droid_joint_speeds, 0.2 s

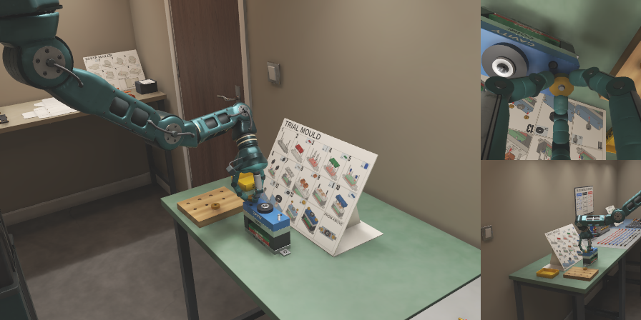R joints -16 43 47 -38 -104 -74, 572 71 117, -1 0 -100, 9 100 0, 22, tips 0 -18 151, 17 10 152, -18 10 152. Torso joints 831. Base. Camera 17 -977 746, 41 82 -39, 88 -47 -7

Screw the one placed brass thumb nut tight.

[0.07, 0.37, -0.77, 0.30, -0.17, 0.97, 0.95, 0.000, 0.000, 0.000, 0.000, 0.000, 0.000, 0.009, -0.002, -0.005, 0.000, 0.000, 0.000, 0.00]
